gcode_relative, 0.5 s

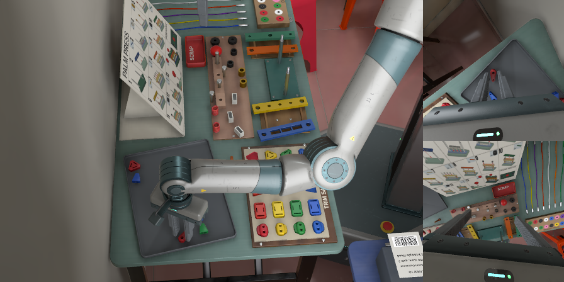R 597 85 977, 0 0 -100, 0 -100 0, 128. L 475 682 752, 0 1 -100, 100 -9 0, 25. Camera 170 1289 2029, 21 -57 -80, -95 -32 -2

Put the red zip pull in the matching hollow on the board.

T1 G91 G1 X0.0 Y0.2 Z0.0
T2 G91 G1 X0.7 Y0.1 Z-10.4 A-0.1 B0.1 C0.5 S25.4
